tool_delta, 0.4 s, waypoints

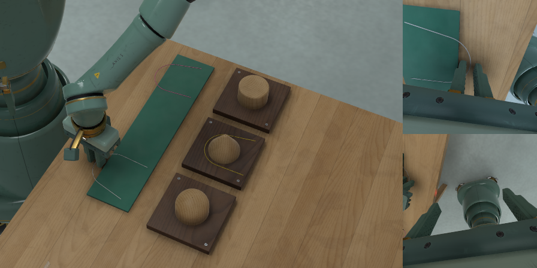R -406 1053 794, 0 100 0, -99 0 -17, 110. L -197 1217 796, 0 100 0, -84 0 54, 14. Camera 2034, 2 82 58, 100 -2 0

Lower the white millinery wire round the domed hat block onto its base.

R500500500 L500500501500500500486
